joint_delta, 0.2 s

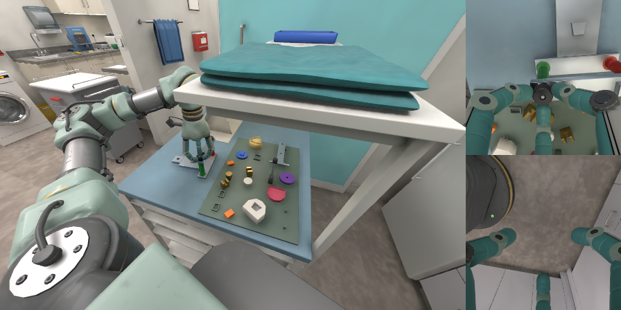R joints 86 102 -78 138 -122 116 -90, 233 -440 56, 0 0 -100, -3 -100 0, 70, tips 0 -43 147, 38 22 147, -37 21 147. L joints 93 73 -75 117 -130 133 43, 383 389 113, -1 0 -100, 68 73 0, 22, tips 0 19 147, 16 -13 146, -15 -8 146. Torso joints 305. Base. Head 34 40. Camera 93 48 479, 63 43 -65, 56 -83 0

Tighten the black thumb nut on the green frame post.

R500500500500500500500499t500500500i499500499m500500500 L499500500500501499499502t500501500i502501500m500499500 B500500500
